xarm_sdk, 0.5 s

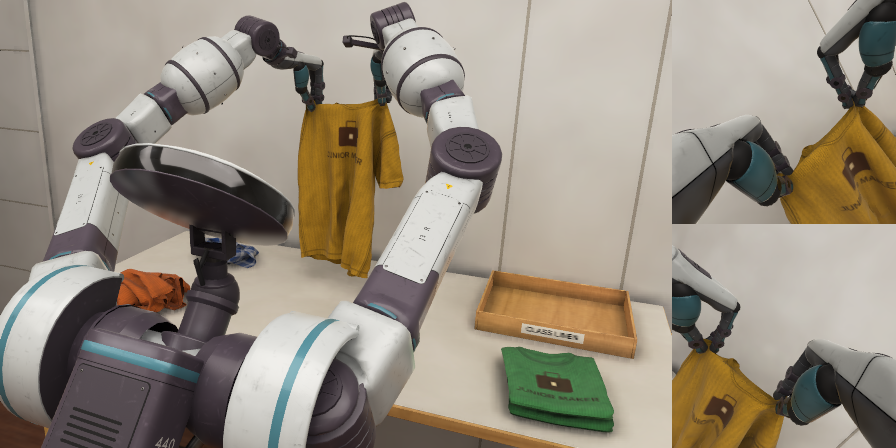R 992 37 1345, 34 12 -93, 89 28 36, 0, tips 21 49 154, 32 63 155, 6 61 153. L 994 226 1317, 35 -9 -93, -90 24 -36, 0, tips 21 -45 153, 29 -64 155, 6 -60 154. Base. Camera -482 -473 1487, 88 37 -30, 40 -92 3
right.set_servo_cartesian([991.6, 37.3, 1344.7, 158.7, -0.4, 107.5])
right.set_gripper_position(0)
right.move_thumb(20.8, 48.5, 153.6)
right.move_index(31.9, 63.3, 155.2)
right.move_middle(5.8, 61.4, 153.0)
left.set_servo_cartesian([993.9, 226.1, 1316.7, -158.8, 0.0, -104.9])
left.set_gripper_position(0)
left.move_thumb(20.7, -44.9, 153.3)
left.move_index(29.0, -64.2, 155.1)
left.move_middle(5.6, -60.5, 153.7)
base.move(0.0, 0.0, 0.0)

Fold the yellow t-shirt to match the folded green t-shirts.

right.set_servo_cartesian([994.7, 37.3, 1350.7, 158.2, 0.0, 107.6])
right.move_thumb(23.1, 69.2, 146.3)
right.move_index(29.1, 47.3, 148.8)
right.move_middle(6.2, 58.1, 151.8)
left.set_servo_cartesian([996.0, 227.2, 1322.7, -158.4, 0.2, -104.8])
left.move_thumb(23.4, -64.0, 147.1)
left.move_index(28.6, -49.9, 148.9)
left.move_middle(6.3, -54.8, 150.8)
